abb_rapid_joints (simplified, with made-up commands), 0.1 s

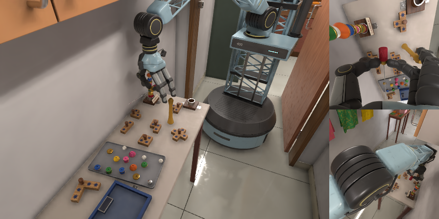R joints 20 51 13 64 -10 65 -95, 894 -187 840, 2 3 -100, 4 100 3, 15, tips 0 -22 158, 30 95 176, 0 17 159, -30 95 176. Torso joints 348. Base. Camera 1487 328 1357, -62 -47 -63, -60 80 -1
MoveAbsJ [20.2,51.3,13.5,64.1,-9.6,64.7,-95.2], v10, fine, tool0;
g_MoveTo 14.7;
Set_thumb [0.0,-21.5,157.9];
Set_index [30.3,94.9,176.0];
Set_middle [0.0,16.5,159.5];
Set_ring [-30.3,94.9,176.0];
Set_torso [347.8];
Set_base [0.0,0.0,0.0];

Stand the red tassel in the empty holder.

MoveAbsJ [21.2,44.3,13.9,76.8,-9.5,49.3,-93.3], v600, fine, tool0;
g_MoveTo 0.2;
Set_thumb [0.0,-15.7,154.7];
Set_index [30.3,94.5,176.2];
Set_middle [0.0,8.7,155.6];
Set_ring [-30.3,94.5,176.2];
